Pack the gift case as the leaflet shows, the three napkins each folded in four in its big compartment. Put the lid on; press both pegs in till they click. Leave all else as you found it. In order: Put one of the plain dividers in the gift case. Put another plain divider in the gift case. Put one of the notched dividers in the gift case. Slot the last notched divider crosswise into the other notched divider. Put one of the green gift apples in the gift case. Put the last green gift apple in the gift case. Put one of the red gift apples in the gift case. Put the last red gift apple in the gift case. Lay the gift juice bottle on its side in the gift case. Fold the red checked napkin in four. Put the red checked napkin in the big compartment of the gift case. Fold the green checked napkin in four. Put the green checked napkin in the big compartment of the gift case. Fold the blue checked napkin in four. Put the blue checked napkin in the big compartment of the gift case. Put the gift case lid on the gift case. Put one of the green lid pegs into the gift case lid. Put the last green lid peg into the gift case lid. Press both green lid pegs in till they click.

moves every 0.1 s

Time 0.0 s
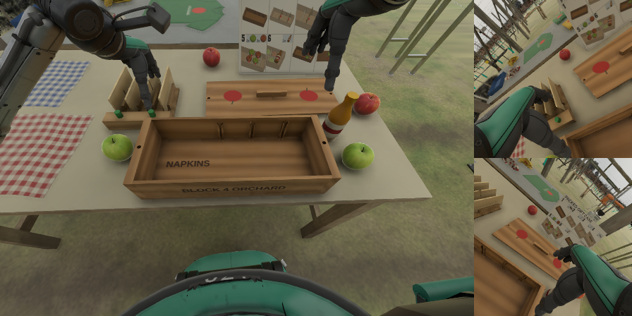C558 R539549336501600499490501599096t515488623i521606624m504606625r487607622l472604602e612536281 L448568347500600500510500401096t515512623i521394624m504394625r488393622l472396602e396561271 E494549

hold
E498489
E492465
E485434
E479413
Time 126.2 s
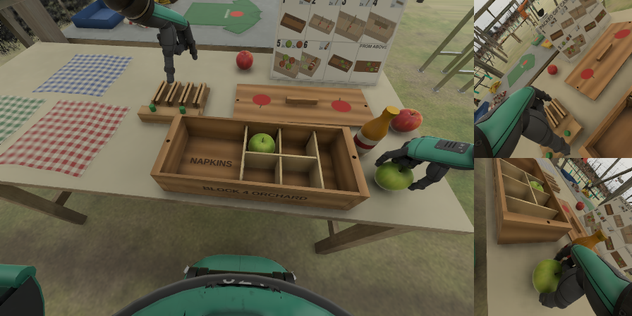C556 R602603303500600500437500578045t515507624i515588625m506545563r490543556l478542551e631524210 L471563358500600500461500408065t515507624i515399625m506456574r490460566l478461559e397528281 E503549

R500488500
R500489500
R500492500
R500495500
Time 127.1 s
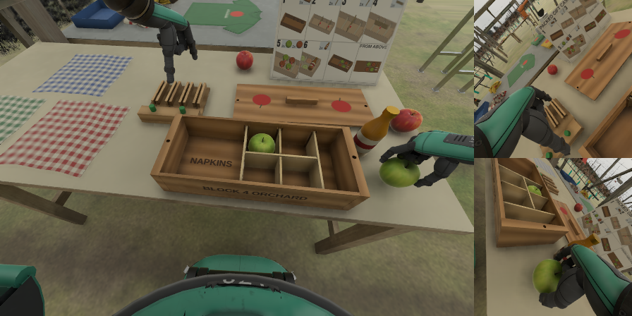C556 R602598303500600500437500578045t515507624i515588625m506545563r490543556l478542551e631523209 L471563358500600500461500408065t515507624i515399625m506456574r490460566l478461559e397528281 E503549

R500484499
R499478498
R499471498
R498466497500499501500
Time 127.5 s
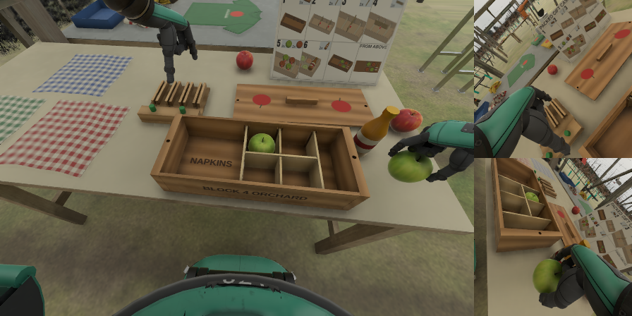C556 R602589303500600500437500578045t515507624i515588625m506545563r490543556l478542551e630521206 L471563358500600500461500408065t515507624i515399625m506456574r490460566l478461559e397528281 E503549

R494466497500497501500
R489470496500495500500
R483475496500492500500
R478479496500488500500
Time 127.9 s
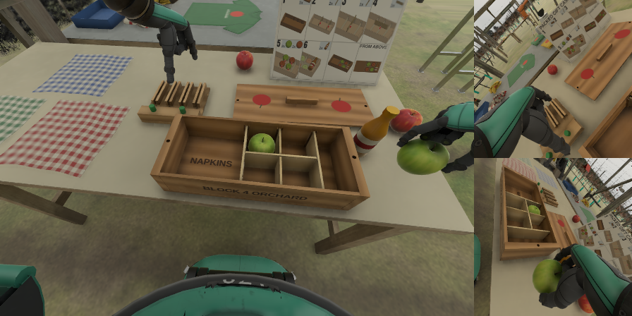C556 R597578301500600500431500572045t515507624i515588625m506545563r490543556l478542551e629521204 L471563358500600500461500408065t515507624i515399625m506456574r490460566l478461559e397528281 E503549

R475484496500485500500t502519499
R474489497500484500500
R476494498500484500500
R477497499500483501500
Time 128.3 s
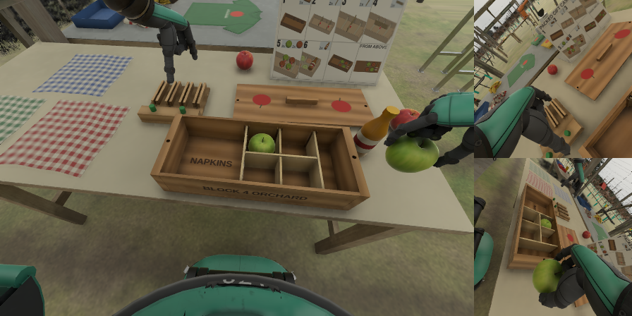C556 R587574300500600500417500555045t515507625i515588625m506545563r490543556l478542551e631523208 L471563358500600500461500408065t515507624i515399625m506456574r490460566l478461559e397528281 E503549

R478499500500482501500
R478499501500482500500
R478500501500483500500
R478500500500483500500
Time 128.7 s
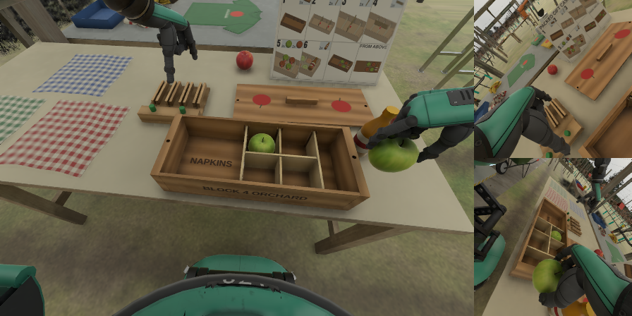C556 R578574300500600500406500533045t516507625i515588625m506545563r490543556l478542551e633527217 L471563358500600500461500408065t515507624i515399625m506456574r490460566l478461559e397528281 E503549

R478500500500482500500
R478499500500482500500
R478499500500482500500
R478500500500483500500
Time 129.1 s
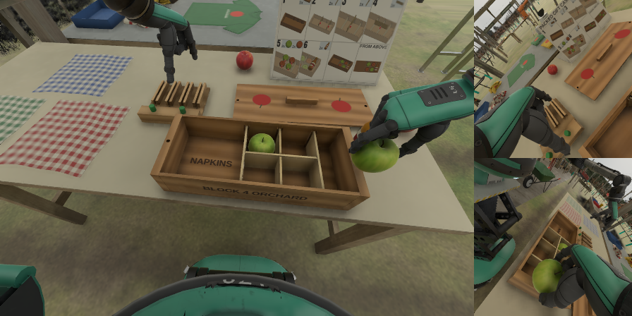C556 R569574300500600500400500509045t516507625i515588625m506545563r490543556l478542551e634532227 L471563358500600500461500408065t515507624i515399625m506456574r490460566l478461559e397528281 E503549

R478500500500483500500
R478499500500483500500
R478499500500482500500
R478499500500482500500
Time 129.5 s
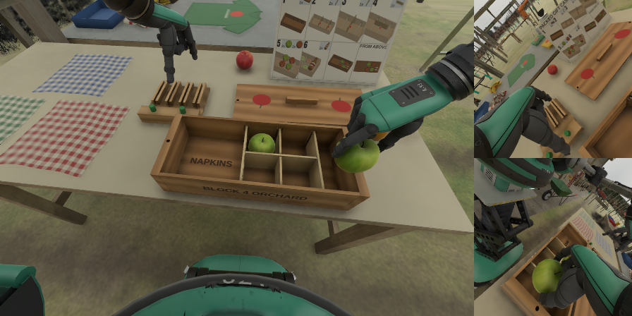C556 R561575300500600500401500484045t516507625i515588625m506545563r490543556l478542551e632537239 L471563358500600500461500408065t515507624i515399625m506456574r490460566l478461559e397528281 E503549

R478500500500482500500
R478500500500483500500e491508530
R477500500500483500500
R478499500500482500500
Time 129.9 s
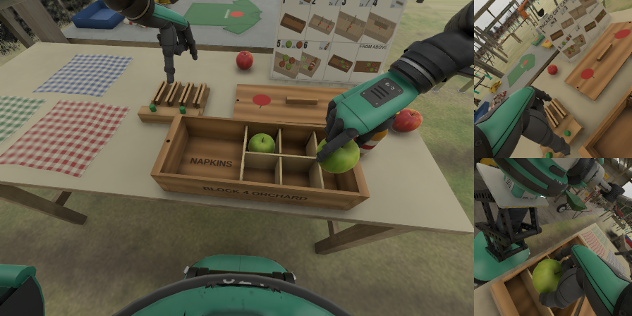C556 R552575300500600500408500461045t516507625i515588625m506545563r490543556l478542551e629541252 L471563358500600500461500408065t515507624i515399625m506456574r490460566l478461559e397528281 E503549

R478500500500482500500
R479500500500483500500
R482503500500486500500
R485506500500489500500
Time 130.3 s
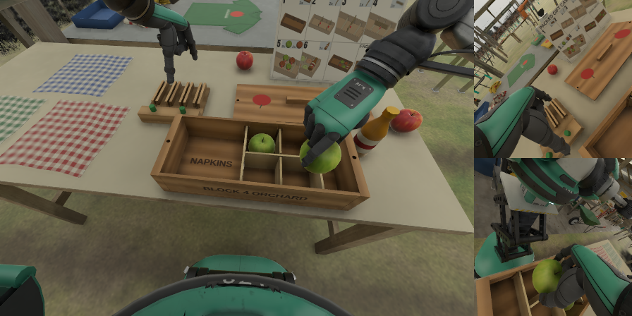C556 R544576300500600500419500442045t516507625i515588625m506545563r490543556l478542551e623545263 L471563358500600500461500408065t515507624i515399625m506456574r490460566l478461559e397528281 E503549

R489510500500493500500
R493512500500496500500
R496513499
R497511499
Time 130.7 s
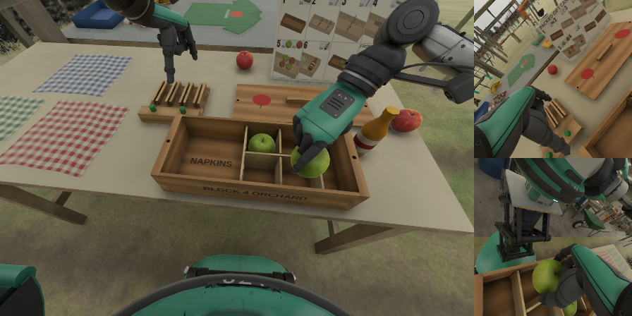C556 R542581300500600500422500438045t516507625i515588625m506545563r490543556l478542551e620547267 L471563358500600500461500408065t515507624i515399625m506456574r490460566l478461559e397528281 E503549

R498508500501500500500
R499505500
hold
hold
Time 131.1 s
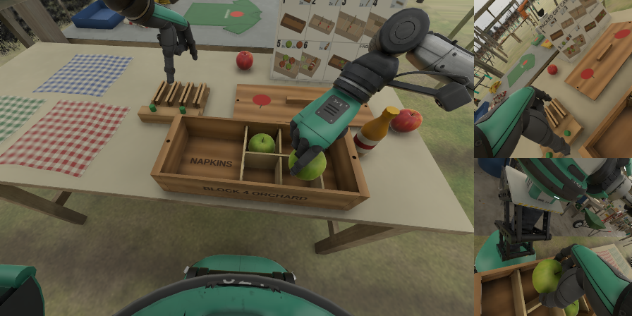C556 R541583300500600501422500438045t516507625i515588625m506545563r490543556l478542551e620548266 L471563358500600500461500408065t515507624i515399625m506456574r490460566l478461559e397528281 E503549

R500499500
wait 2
R500501500
R500504500
R501508501
R501511501
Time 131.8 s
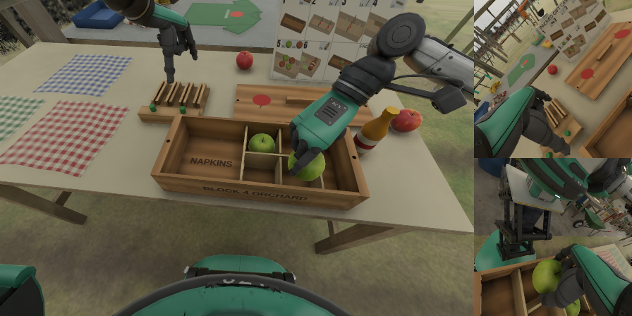C556 R541585301500600501422500437045t516507625i515588625m506545563r490543556l478542551e620549266 L471563358500600500461500408065t515507624i515399625m506456574r490460566l478461559e397528281 E503549

R501512501
R500512500
R500509500
R500506500
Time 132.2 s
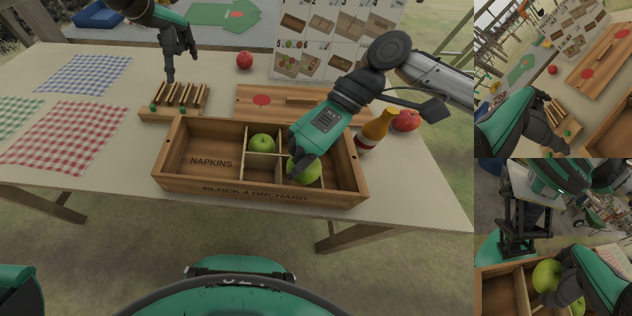C556 R541589301500600500422500438045t516507625i515588625m506545563r490543556l478542551e620550266 L471563358500600500461500408065t515507624i515399625m506456574r490460566l478461559e397528281 E503549

R500503500
hold
hold
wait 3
R500500499
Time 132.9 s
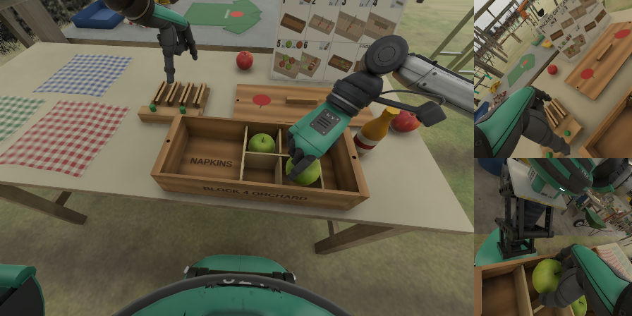C556 R541590301500600501422500438045t516507625i515588625m506545563r490543556l478542551e620551265 L471563358500600500461500408065t515507624i515399625m506456574r490460566l478461559e397528281 E503549

R500502499
R500504500
R500505500
R500505500e500497501
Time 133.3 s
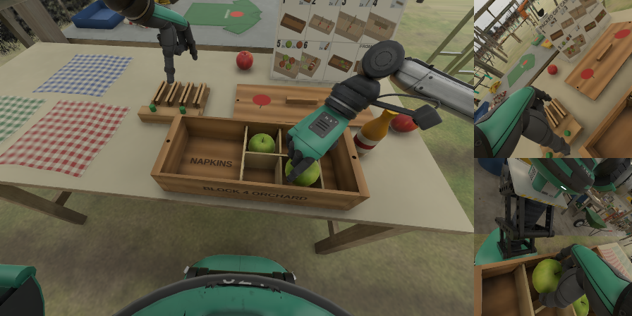C556 R541592301500600500422500438045t516507625i515588625m506545563r490543556l478542551e620551265 L471563358500600500461500408065t515507624i515399625m506456574r490460566l478461559e397528281 E503549

R500505500e501498500
R500505500
R500505499
R499505499
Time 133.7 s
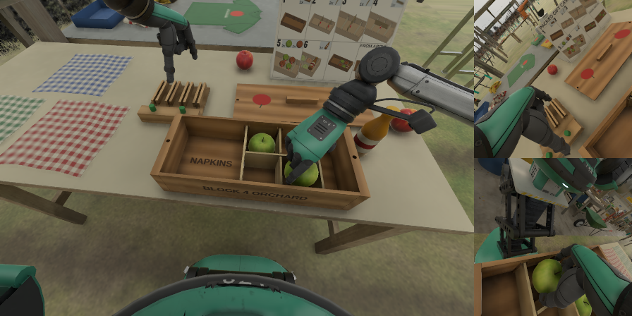C556 R541594301500600501422500438045t516507625i515588625m506545563r490543556l478542551e620551265 L471563358500600500461500408065t515507624i515399625m506456574r490460566l478461559e397528281 E503549

R500505499
R500505500
R500505500
R499505500
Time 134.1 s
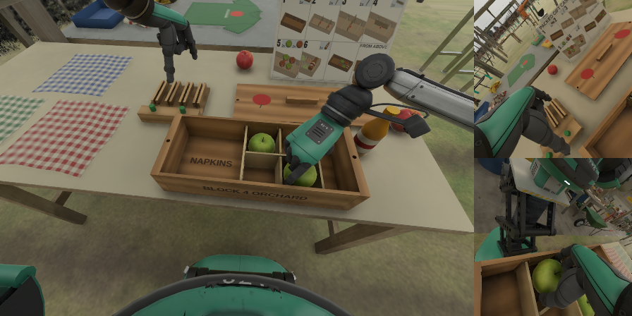C556 R541597301500600500422500438045t516507625i515588625m506545563r490543556l478542551e620552265 L471563358500600500461500408065t515507624i515399625m506456574r490460566l478461559e397528281 E503549

R500505499
R500505499
R500505500
R500505500
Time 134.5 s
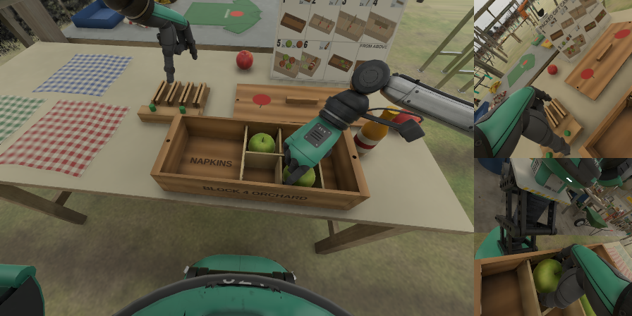C556 R541599301500600500422500438045t516507625i515588625m506545563r490543556l478542551e620552265 L471563358500600500461500408065t515507624i515399625m506456574r490460566l478461559e397528281 E503549

R499505500
R499505499
R499505499
R500505499
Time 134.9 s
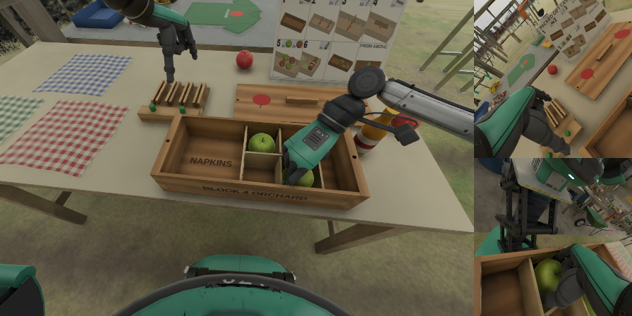C556 R541602301500600500422500438045t516507625i515588625m506545563r490543556l478542551e620553264 L471563358500600500461500408065t515507624i515399625m506456574r490460566l478461559e397528281 E503549

R499505499
R499505499
R499504499
R500497499
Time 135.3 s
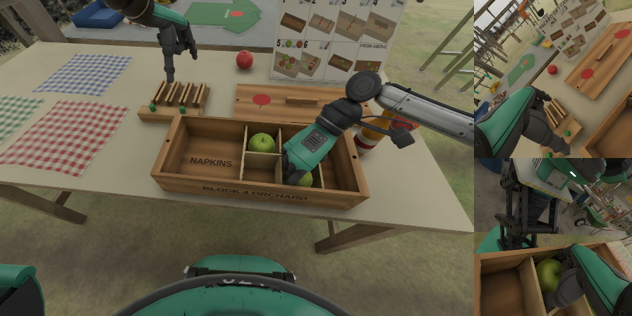C556 R541603301499600500422500438045t516507625i515587625m506545563r490543556l478542551e619554264 L471563358500600500461500408065t515507624i515399625m506456574r490460566l478461559e397528281 E503549

R500496499
hold
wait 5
Rt501510500i500490500
Rt500501500i500499500
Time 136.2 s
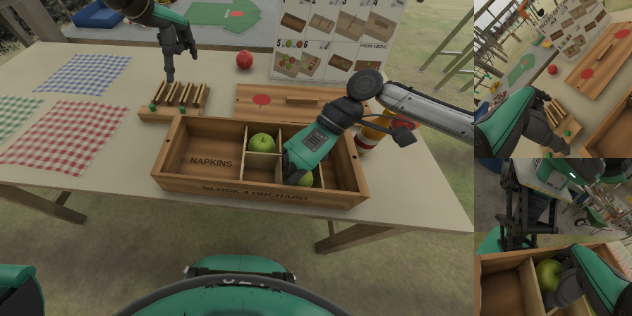C556 R541602301500600500422500438045t516506625i515588625m506545563r490543556l478542551e620554264 L471563358500600500461500408065t515507624i515399625m506456574r490460566l478461559e397528281 E503549

R500499500t500499500i500501500
Rt500499500i500502500
hold
R500500500
Ri500502500
hold
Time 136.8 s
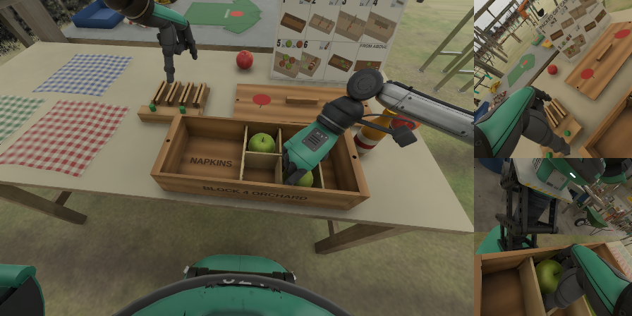C556 R541602301500600501422500438048t516504625i515589626m506545563r490543556l478542551e620554264 L471563358500600500461500408065t515507624i515399625m506456574r490460566l478461559e397528281 E503549

Ri500502500
hold
R500499499
R500497499
R500494499i501502499
R500492500
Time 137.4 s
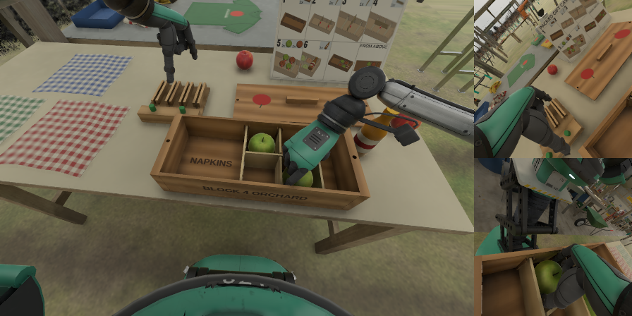C556 R542601301500600501422500438048t516504625i515589625m506545563r490543556l478542551e620553264 L471563358500600500461500408065t515507624i515399625m506456574r490460566l478461559e397528281 E503549

R499488500
R499484500i500503500
R499478499i499503500
R501474500i499501500m500499502r500499502l500499501
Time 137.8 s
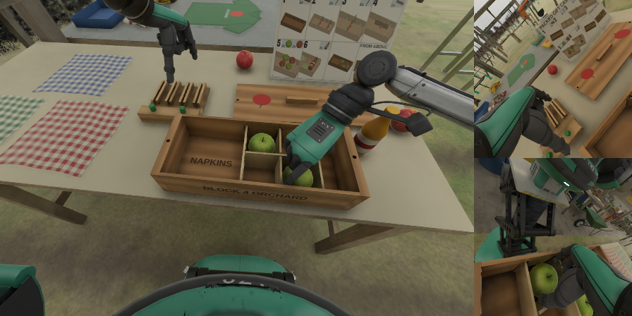C556 R541594301500600501422500437049t516504625i515592625m506545563r490543556l478542551e620552265 L471563358500600500461500408065t515507624i515399625m506456574r490460566l478461559e397528281 E503549

R503470502500502500500t499499500i499499500m500499506r500498504l500499503
R506468505499505500500i500498500r500499503
R511467508499509500500m500500506r500499506l501498506
R516468511499512500500m500500506l500500503
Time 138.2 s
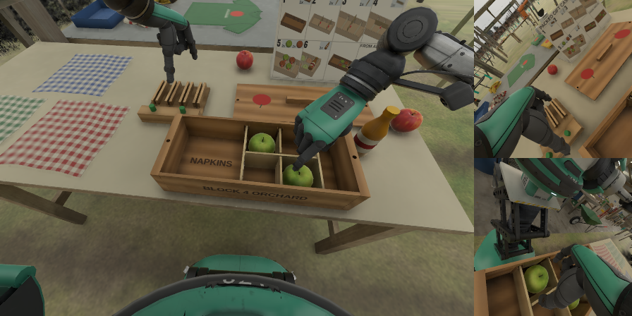C556 R545582303500600500417500444049t515503625i515590625m506544570r490541562l478539556e621548265 L471563358500600500461500408065t515507624i515399625m506456574r490460566l478461559e397528281 E503549

R520469514500515500500r500499504l500500503
R521469516500517500500i500501500m500500503r500500502e509484489
R523471517500518500500r500500502l501500502
R525473517500518500500t500498500r500500502
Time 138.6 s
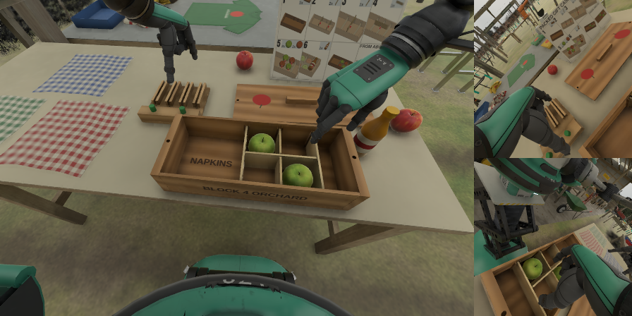C556 R553570310500600500406500465049t515503625i515591625m506544574r490540565l478540558e624542261 L471563358500600500461500408065t515507624i515399625m506456574r490460566l478461559e397528281 E503549

R527478517500518500500i500501500
R530483518500518500500t500498500i500502500l500499501
R534490519500518500500
R537496520500518500500t500498500i500502500
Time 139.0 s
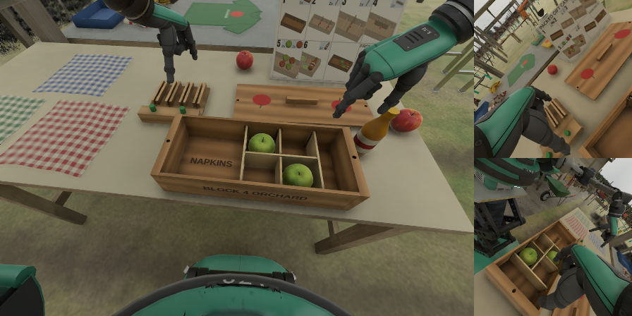C556 R565564317500600500401499490052t515501625i515593625m506544574r490540566l478539560e627539255 L471563358500600500461500408065t515507624i515399625m506456574r490460566l478461559e397528281 E503549

R539499520500518500500
R539499520500518499500t500498500
R539499519500517499500i500501500
R539500519500517500500t500499500i500502500
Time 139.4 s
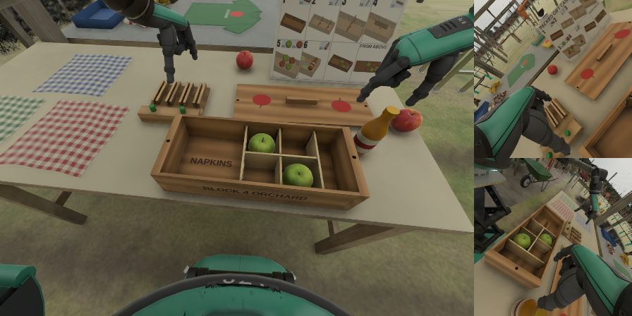C556 R581564325500600500401500514055t515499625i515594625m506544574r490540566l478539560e629538251 L471563358500600500461500408065t515507624i515399625m506456574r490460566l478461559e397528281 E503549

R539500520500518500500t500499500
R539500520500518500500t500498500i500502500
R539499520500518499500
R539499519500518499500i500501500
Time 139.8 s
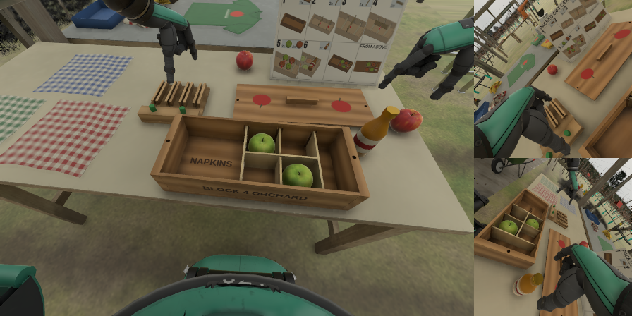C556 R597564334500600499408500539058t515497625i515597625m506544574r490540566l478539560e630538249 L471563358500600500461500408065t515507624i515399625m506456574r490460566l478461559e397528281 E503549

R538499520501518499500e500497501
R538500520501518500500t500499500i500501500e500495502
R538500520500518500500
R539500519500518500500t500499500i500501500
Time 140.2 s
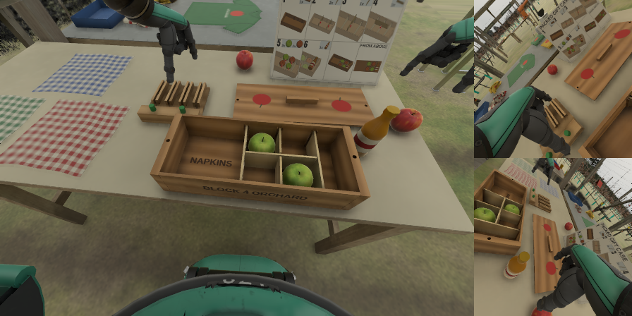C556 R612564342499600499420500560060t515496624i515598625m506544574r490540566l478539560e630537250 L471563358500600500461500408065t515507624i515399625m506456574r490460566l478461559e397528281 E503549

R538501519500517499500
R537503518500516499500
R533510517500513499500
R530518514501510499500
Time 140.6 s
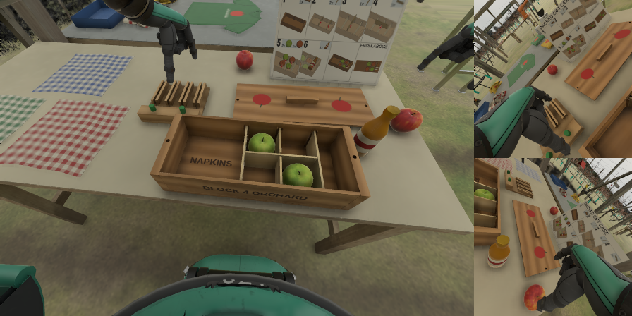C556 R627566349499600499434500575061t515496624i515598625m506544574r490540566l478539560e628537254 L471563358500600500461500408065t515507624i515399625m506456574r490460566l478461559e397528281 E503549

R526528511501506499500
R522534508
R516535506
R511533504
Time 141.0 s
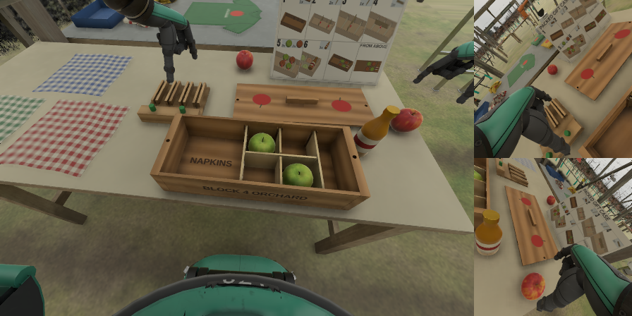C556 R635579352500600500437500578061t515496624i515598625m506544574r490540566l478539560e626540258 L471563358500600500461500408065t515507624i515399625m506456574r490460566l478461559e397528281 E503549

R506527502
R503521500
R501514499
R500509500
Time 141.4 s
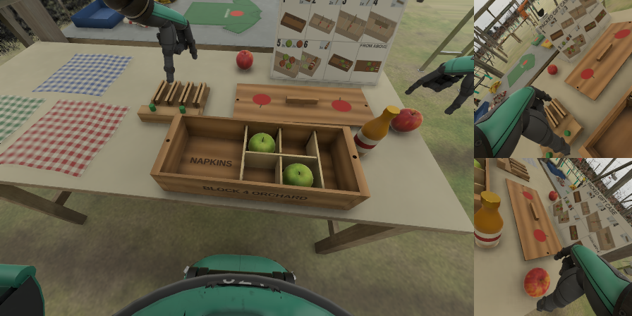C556 R636587352500600500437500578061t515496624i515598625m506544574r490540566l478539560e626543258 L471563358500600500461500408065t515507624i515399625m506456574r490460566l478461559e397528281 E503549

hold
R500501500
hold
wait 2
R500503500
